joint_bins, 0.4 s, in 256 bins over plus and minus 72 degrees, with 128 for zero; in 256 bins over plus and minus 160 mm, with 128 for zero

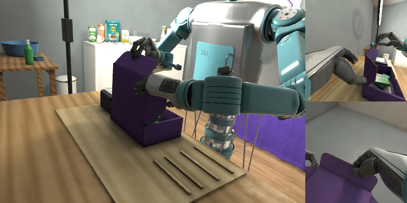R joints 35 30 -62 128 -60 -50 90, 495 -19 266, 85 42 -31, 34 0 94, 0, tips 17 42 124, 22 54 126, 5 53 125. L joints 55 37 -31 68 119 -77 -30, 542 177 193, -35 -71 -61, -67 65 -36, 61, tips 15 -9 124, 21 -85 125, 4 -85 125. Torso joints 262. Base. Camera 879 631 383, -55 -77 -34, -83 56 8

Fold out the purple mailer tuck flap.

122 128 123 108 73 128 168 0 128 128 128 128 128 128 128 128 128 128 128 128 128 128 128 128 162 128 128 128 128 128 128 128 128 128 128 128 128 128
